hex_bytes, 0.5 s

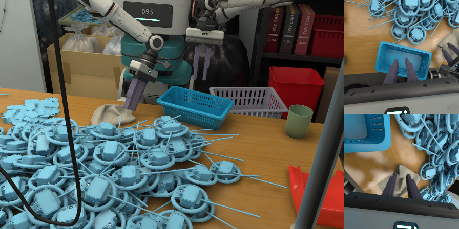R -137 702 1215, -34 82 -46, -49 -57 -66, 31. L 119 567 1216, -7 97 -25, -99 -4 10, 22. Camera 749, 2 52 86, 100 -3 0

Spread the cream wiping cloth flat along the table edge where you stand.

80B81E8DF800800800FFF7FF7FF800800800800D31
